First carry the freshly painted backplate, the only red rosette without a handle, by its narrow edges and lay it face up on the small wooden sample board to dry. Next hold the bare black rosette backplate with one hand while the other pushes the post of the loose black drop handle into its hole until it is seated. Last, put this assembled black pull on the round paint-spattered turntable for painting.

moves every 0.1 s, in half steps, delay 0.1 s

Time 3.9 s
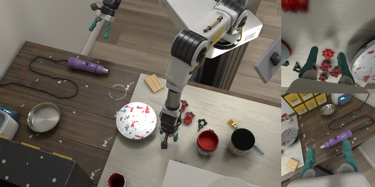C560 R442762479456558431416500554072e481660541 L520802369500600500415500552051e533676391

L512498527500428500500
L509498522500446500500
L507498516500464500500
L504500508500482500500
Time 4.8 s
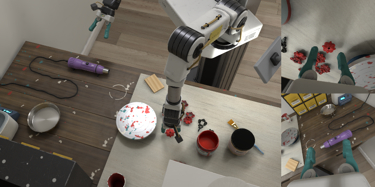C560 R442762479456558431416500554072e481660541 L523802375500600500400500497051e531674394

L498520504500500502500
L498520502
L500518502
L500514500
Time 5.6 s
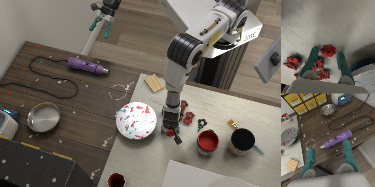C560 R442762479456558431416500554072e481660541 L522808376500600500400500497048e530680392

hold
L502504500500500500500
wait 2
L502498500
L502496500500500500490
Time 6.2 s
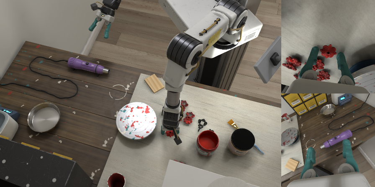C560 R442762479456557431416500554072e481660541 L522809376500600500400500497048e530681392

L502494500
L502496502500500500491
hold
hold
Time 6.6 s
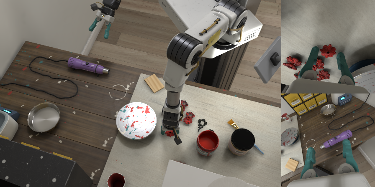C560 R442762479456558431416500554072e481660541 L522808375500600500400500497048e530680392

hold
hold
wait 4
L500502500
L500506500
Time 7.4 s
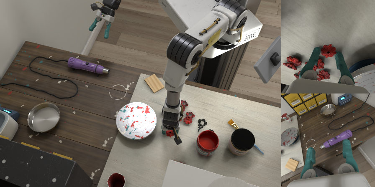C560 R442762479456558431416500554072e481660541 L522808376500600500400500497039e530680392

L502512500
L502516502
L502518502
hold
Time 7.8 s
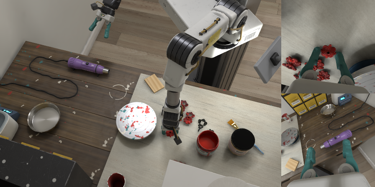C560 R442762479456557431416500554072e480660541 L522809376500600499400500497039e530681392

hold
L502506502
L502496502
L502488502
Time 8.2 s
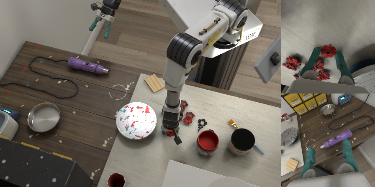C560 R442762479456558431416500554072e480660541 L522809376500600500400500497039e530681392

L502480500
L502468502
L502462502
L502472500
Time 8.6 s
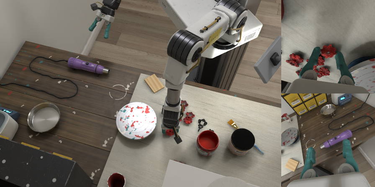C560 R442762479456558431416500554072e481660541 L522804376500600500400500497040e530677393

hold
hold
L500500502
hold
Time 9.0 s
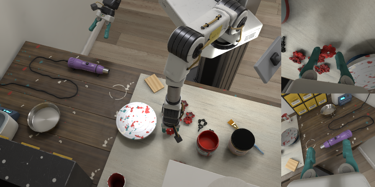C560 R442762479456558431416500554072e481660541 L522802375500600500400500497040e531674394

L502492502
L502482502
L499468512
L494458528
L487460559
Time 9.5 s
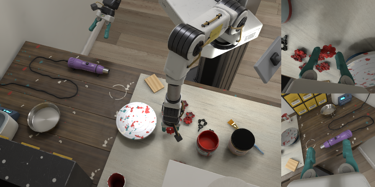C560 R442762479456558431416500554072e481660541 L522799376500600500400500497040e531672395

L479474589
L472486616
L471494628
L469498634
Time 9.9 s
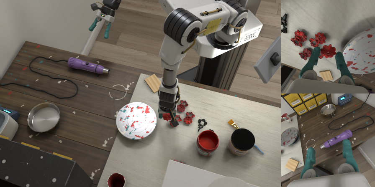C560 R442762479456558431416500554072e481660541 L518794392500600500400500497040e527665404

L469500634
L469500634
L471500630
L473508620
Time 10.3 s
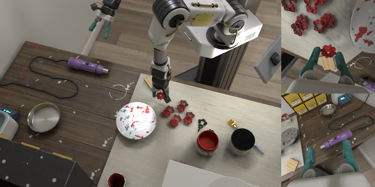C560 R442762479456558431416500554072e481660541 L512794418500600499400500497040e519664419

L477522597
L486538567
L494548534
L499542512
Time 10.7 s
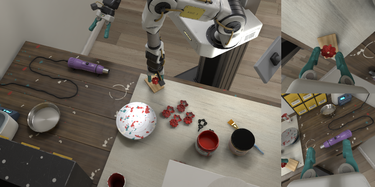C560 R442762479456557431416500555072e481660541 L507798438500600499400500497039e513668435

L500530502
L502518500
L502512498
L502508500
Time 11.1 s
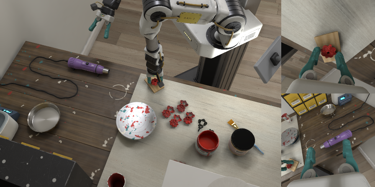C560 R442762479456558431416500554072e481660541 L507805439500600500400500497039e510675433

L502506500
hold
hold
L502498500500500500512
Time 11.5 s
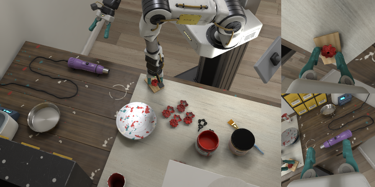C560 R442762479456557431416500554072e481660541 L506806439500600500400500497040e510676432

hold
hold
hold
hold
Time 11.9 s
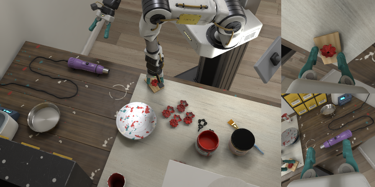C560 R442762479456557431416500554072e481660541 L506806440500600500400500497052e510676432

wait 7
L504500498
hold
hold
hold
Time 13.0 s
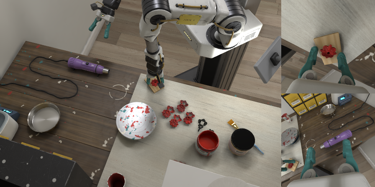C560 R442762479456557431416500554072e481660541 L507806439500600500400500497052e510677432

L502488498
L504478496
L511464483500504500500
L522460465498510500500
R508498494500498500500 L540466432496520502500
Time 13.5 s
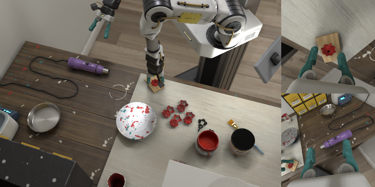C560 R442762479456557431416500554072e481660541 L507803438500600500400500497052e511673432

R515498485498496500500 L555476405496530502500
R528500466496490502500 L568486386496536500500
R539500452496484502497 L576492382494536500500
R551502439494478500500 L584496387490536503500
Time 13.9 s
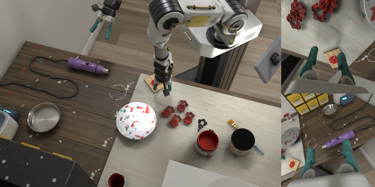C560 R443762477457557430415501553072e480660540 L515797425499600498401499512052e518667417

R558502431494476500495 L590496397488536505500
R564502426492474502500 L601500408486536507500
R564502426492474502500 L608502416486534509500
R564502426490474503500 L612504420484534509500
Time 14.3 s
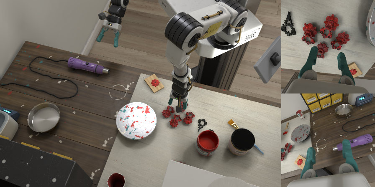C560 R454763463469553421407502538067e476663535 L534797401495599491408499540052e531668398

R564502426490474503497 L610504422482532509500
R564504426490474503500 L604506428482530509500
R564504428490474503500e478538469 L593508435484528509500
R562502428490476503500e482538463 L571512446486522507500
